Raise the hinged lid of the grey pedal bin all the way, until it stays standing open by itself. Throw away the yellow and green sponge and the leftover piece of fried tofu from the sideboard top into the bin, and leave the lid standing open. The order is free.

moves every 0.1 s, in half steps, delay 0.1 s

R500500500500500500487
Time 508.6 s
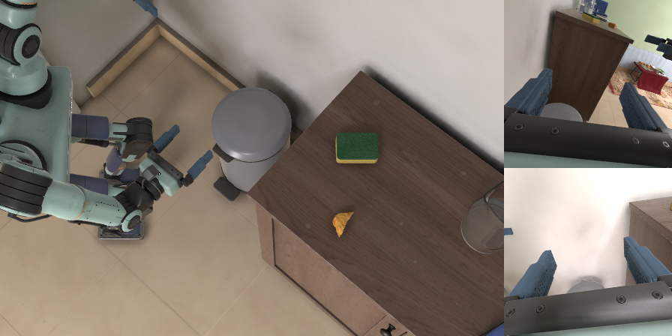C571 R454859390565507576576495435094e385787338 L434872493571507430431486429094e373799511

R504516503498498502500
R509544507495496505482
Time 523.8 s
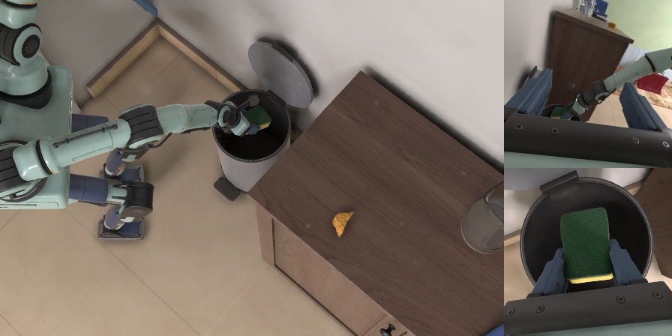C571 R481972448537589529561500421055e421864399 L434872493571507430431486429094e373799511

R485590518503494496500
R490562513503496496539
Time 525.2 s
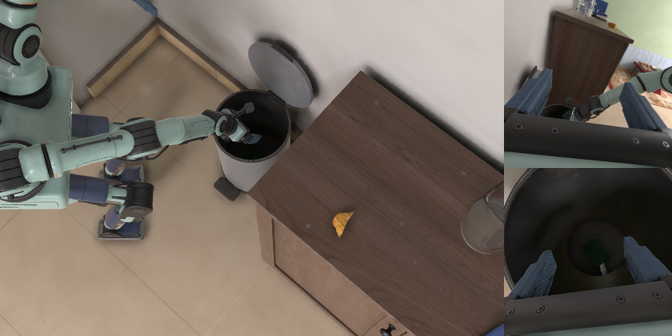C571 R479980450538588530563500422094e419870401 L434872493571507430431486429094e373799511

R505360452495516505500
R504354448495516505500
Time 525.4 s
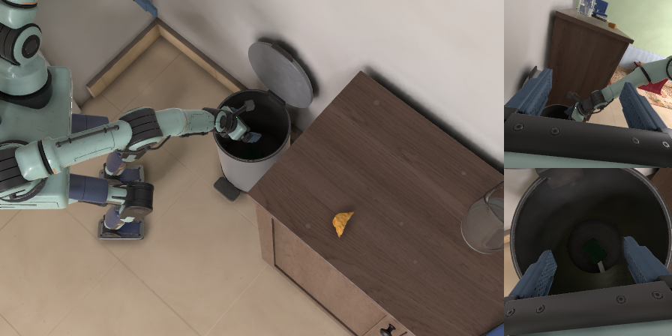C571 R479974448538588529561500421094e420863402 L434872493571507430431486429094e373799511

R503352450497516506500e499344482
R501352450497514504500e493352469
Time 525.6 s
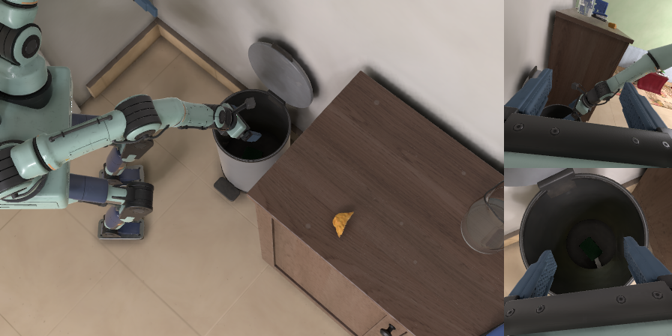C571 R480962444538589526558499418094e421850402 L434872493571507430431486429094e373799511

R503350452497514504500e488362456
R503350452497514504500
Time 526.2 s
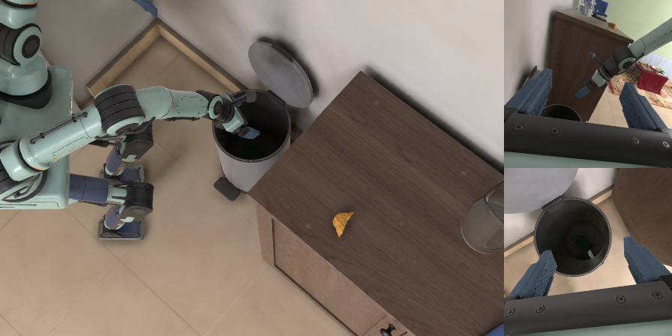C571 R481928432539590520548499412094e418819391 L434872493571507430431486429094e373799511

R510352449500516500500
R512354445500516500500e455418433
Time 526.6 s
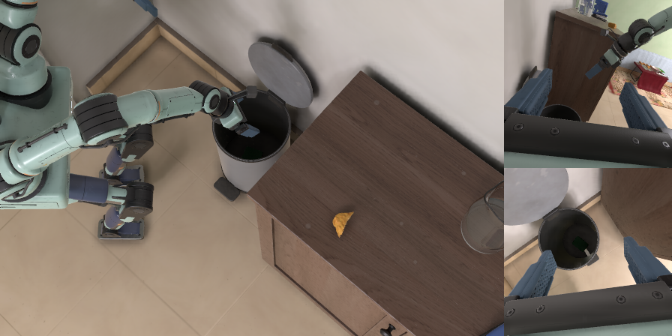C571 R482904424540590517540499408094e412804380 L434872493571507430431486429094e373799511

R522360435501516496500
R527364429501516494500
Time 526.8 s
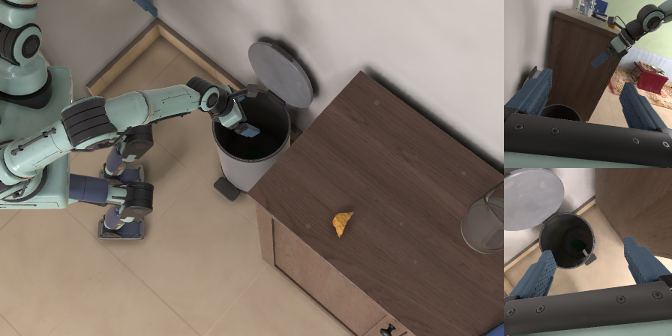C571 R484891418542590515535499406094e407796373 L434872493571507430431486429094e373799511

R534370420501516492500
R539376415501516490500
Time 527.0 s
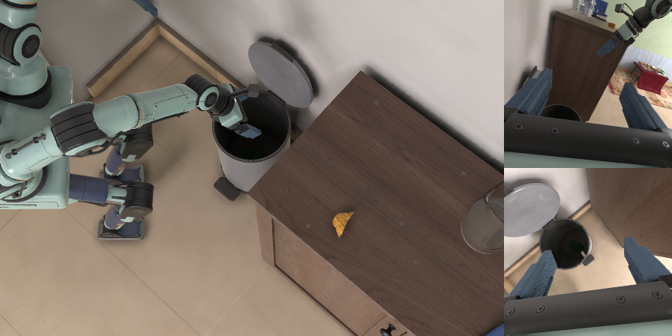C571 R485882414543589514532499405094e405794370 L434872493571507430431486429094e373799511

R549384404504518488500
R557394399504518486500
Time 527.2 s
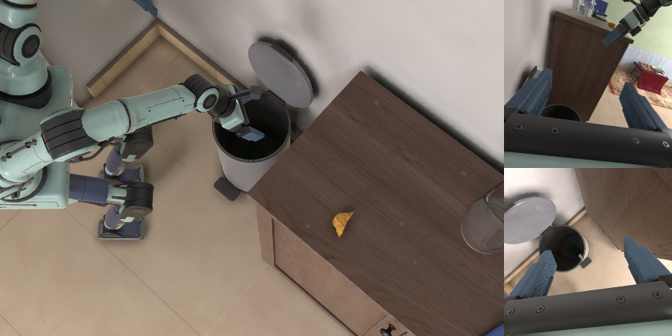C571 R488873408546588512528499404094e402791366 L434872493571507430431486429094e373799511

R567406391504518484500
R574420384503518482500
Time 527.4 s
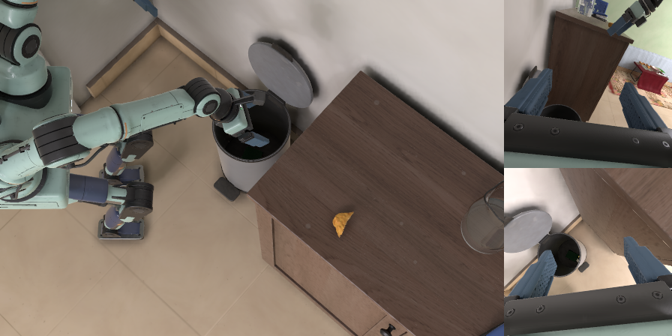C571 R493862398550586510522499402094e399789361 L434872493571507430431486429094e373799511

R581434379503518480500
R585448375503518480500
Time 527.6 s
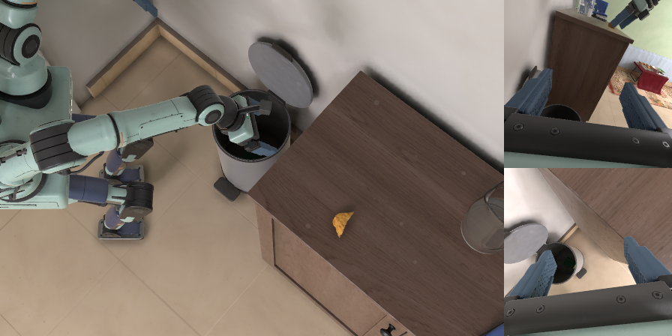C571 R499856389555583509517499402094e399790358 L434872493571507430431486429094e373799511

R590462374503518478500
R592474372504516476500e530540462
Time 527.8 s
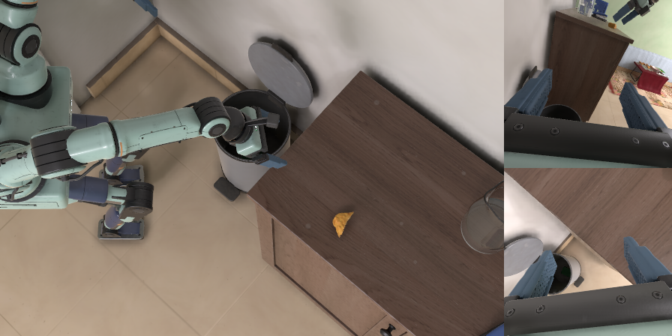C571 R504852382558581507514499401094e399791357 L434872493571507430431486429094e373799511

R594482370502516476500e537550457
R594490370502514474500e541560454
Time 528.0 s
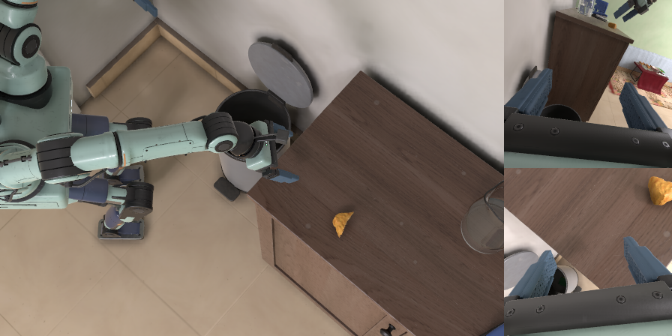C571 R513849370564576505508499400094e403795353 L434872493571507430431486429094e373799511

R596494369502516474500e545572454
R594498372502514474500e549578459
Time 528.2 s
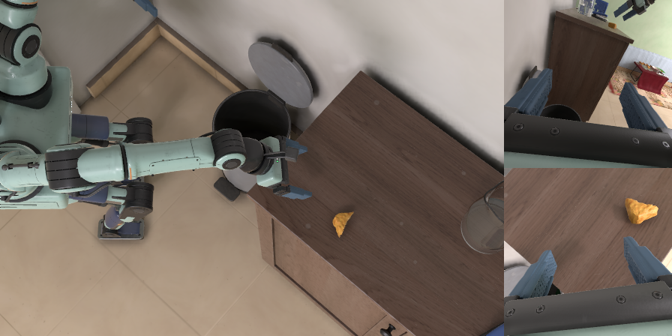C571 R518849362568573503505499400094e405798351 L434872493571507430431486429094e373799511

R581496389502514476500e543576466
R564496410501510480500e536566473
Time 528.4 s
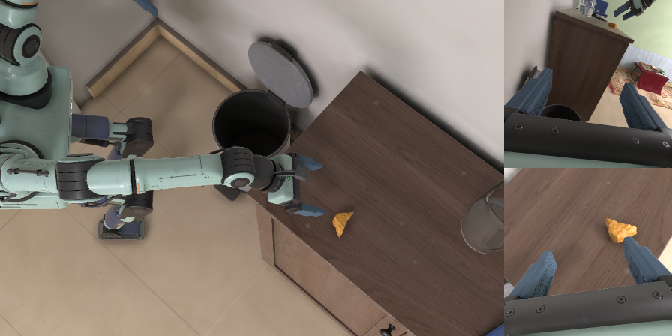C571 R526849352573568501501500400094e408804347 L434872493571507430431486429094e373799511

R541498443
hold
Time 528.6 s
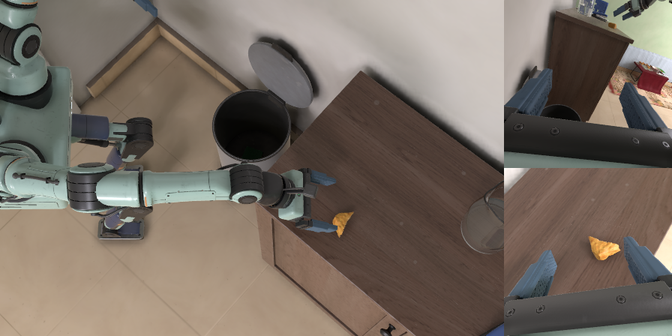C571 R532848344577564498498500400094e412809345 L434872492571507430431486429094e373799511

hold
hold
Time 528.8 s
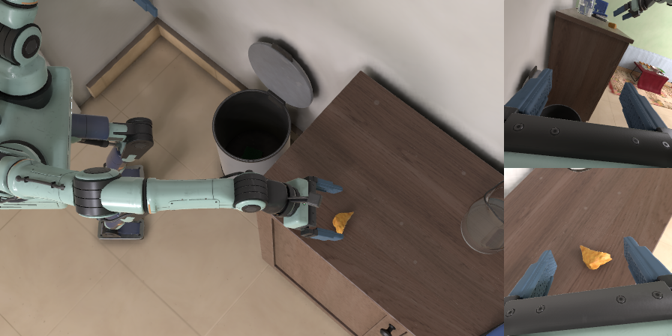C571 R534848341578562498497500400094e413813344 L434872493571507430431486429094e373799511

hold
R499502496500490498500
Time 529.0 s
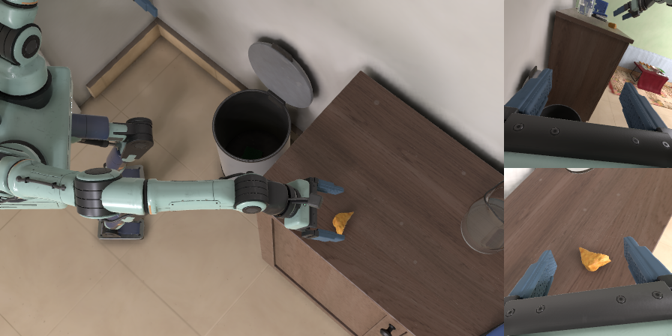C571 R534848341579562498497500400094e413813344 L434872493571507430431486429094e373799511

R499508494500482498500
R508526489501474496500
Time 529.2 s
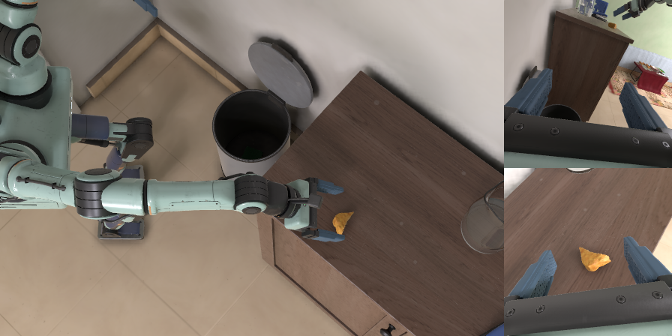C571 R534848341579561499499500400094e413813344 L434872493571507430431486429094e373799511

R517548492501474496500e517564464
R525566496e524576473
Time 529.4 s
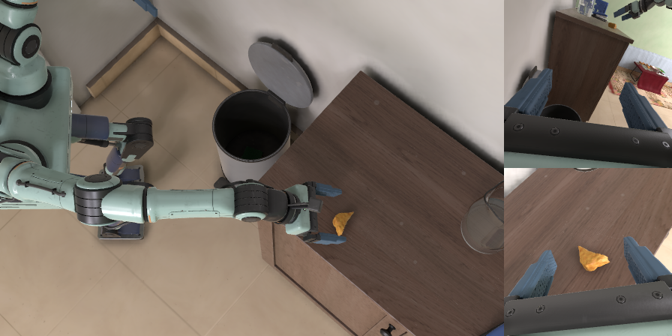C571 R535851340579561506508500400094e414817340 L434872493571507430431486429094e373799511

R527576498e526572490
R522566499500496500500
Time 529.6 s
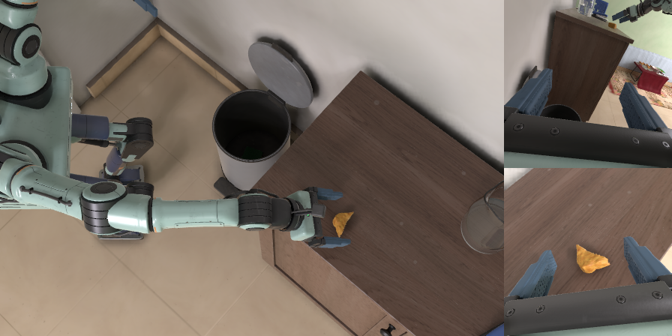C571 R537857339579560509511500401094e416823338 L434872493571507430431486429094e373800511

R516554500
R510532501
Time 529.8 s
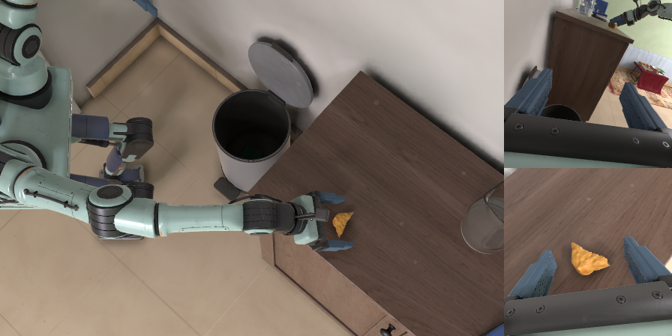C571 R539862339579560510512500401094e418827339 L434872493571507430431486429094e373800511

R504518501
hold
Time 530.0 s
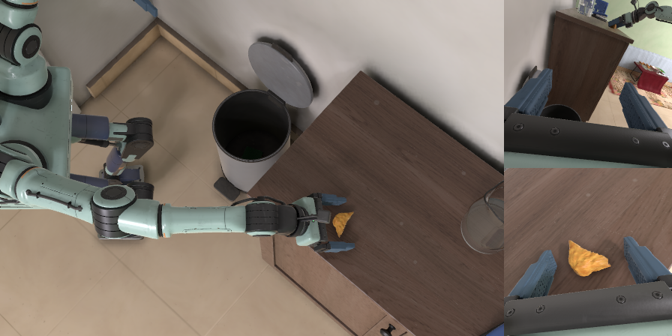C571 R539864339579560510512500401094e418828339 L434872493571507430431486429094e373800511

R500502500500500500460
R500500500500500500460
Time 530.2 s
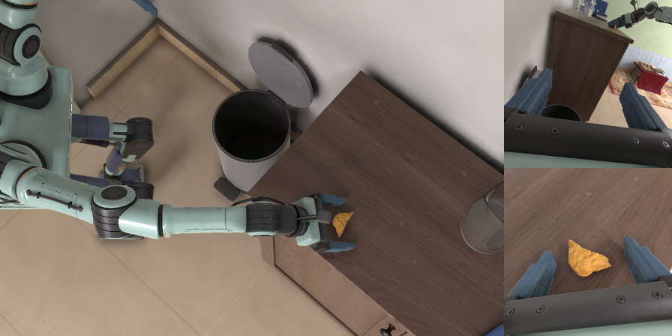C571 R539864340579560510512500401076e418829339 L434872493571507430431486429094e373799511

R500500500500500500460
hold
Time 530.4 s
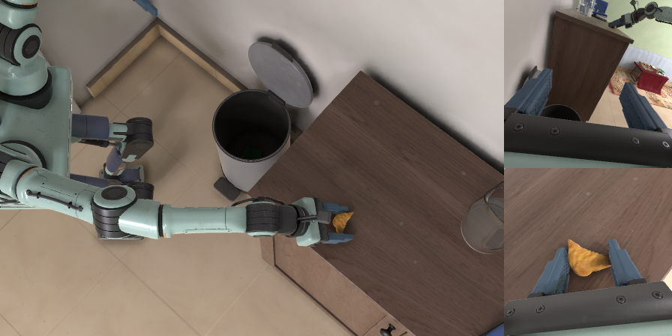C571 R539864339579560510512500401040e418829339 L434872493571507430431486429094e373800511

hold
hold
R500500500500500500490
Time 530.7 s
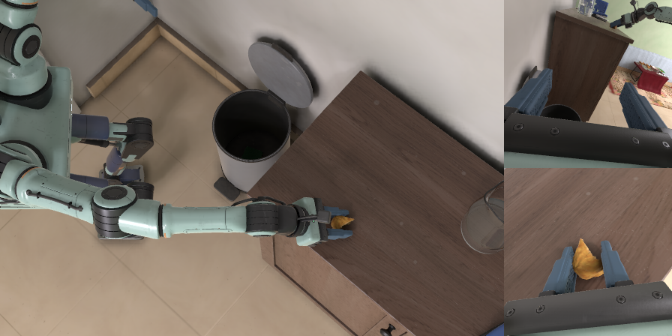C571 R539864340579560510512500401036e418829339 L434872493571507430431486429094e373800511

R500500500500500500490
R500500500500500500497
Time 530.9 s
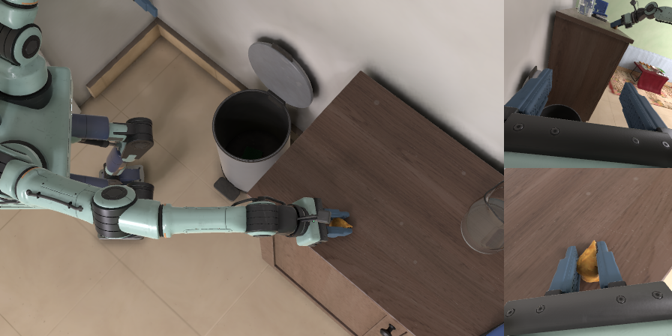C571 R539864340579560510512500401027e418829339 L434872493571507430431486429094e373800511

hold
hold
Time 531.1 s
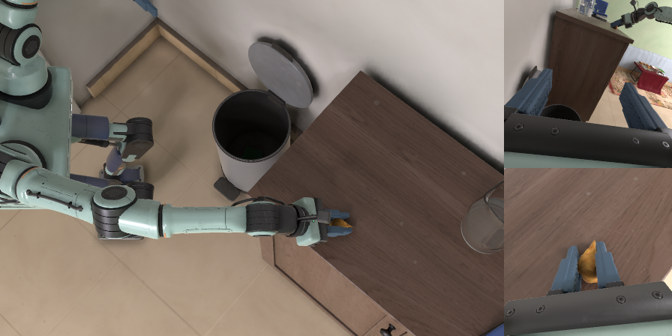C571 R539864340579560510512500401024e418829339 L434872493571507430431486429094e373800511

hold
R498488502
R491464507
R482440526499496504500
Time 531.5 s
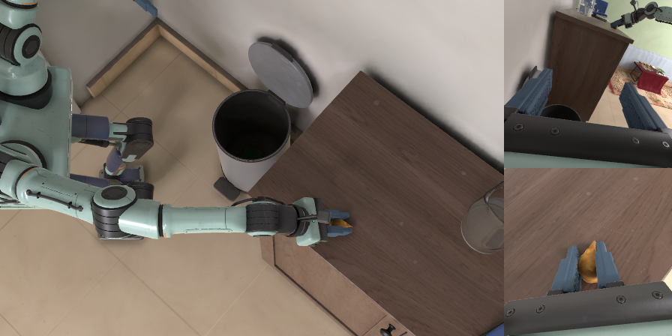C571 R539863340579560510512500401024e418828339 L434872493571507430431486429094e373800511

R470422552499492508500
R464428578498488512500
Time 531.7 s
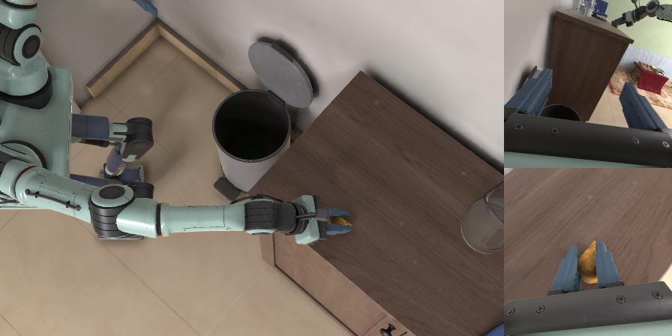C571 R538860340579561510513500401024e417826339 L434872493571507430431486429094e373800511

R462444591498486514500
R468466580498488512500
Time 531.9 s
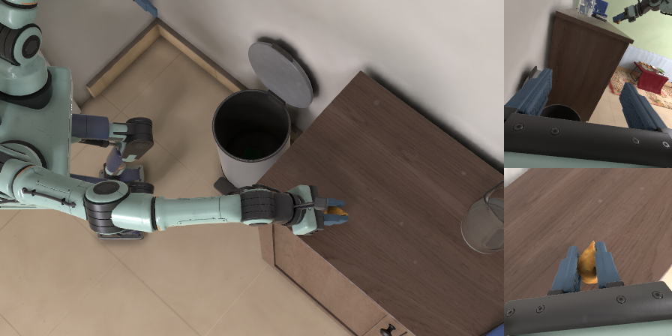C571 R536854346577563512515500401024e416821340 L434872493571507430431486429094e373800511

R480484554499492508500
R490494525
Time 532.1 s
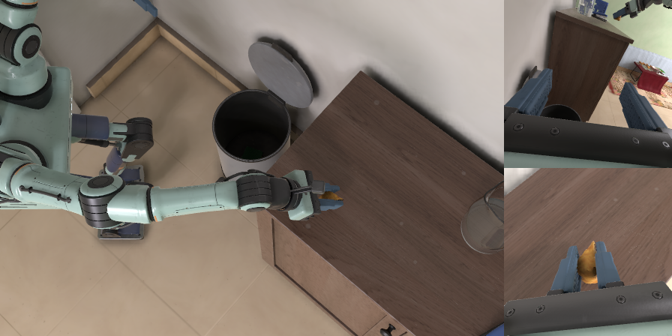C571 R533850353574565515519500402024e415817342 L434872493571507430431486429094e373800511

hold
hold
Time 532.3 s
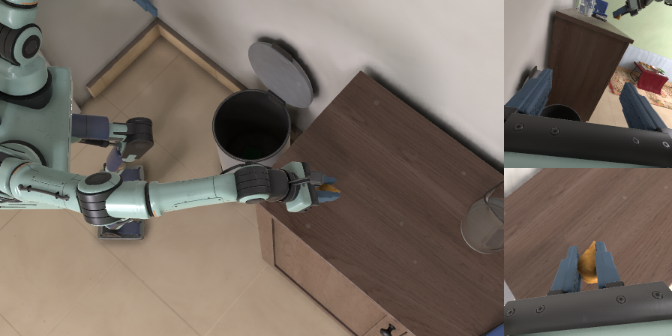C571 R532850356573567515520500402024e414816342 L434872493571507430431486429094e373800511

hold
R483498522499498506500
R463500547497494510500
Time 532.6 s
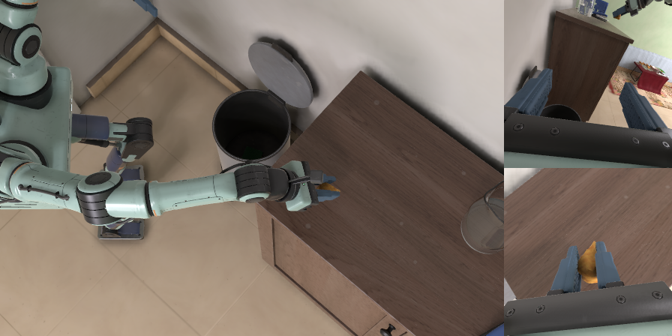C571 R532850356573567515521500402024e414816342 L434872493571507430431486429094e373800511

R437500584495490518500
R420502605495488521500
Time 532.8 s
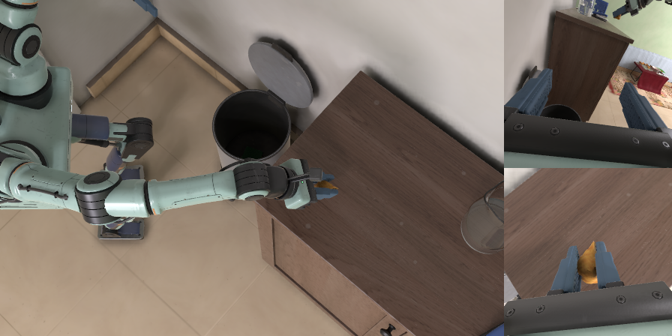C571 R530849358571568516522500402024e414814343 L434872492571507430431486429094e373800511

R409508620494486523500
R404514625493486523500
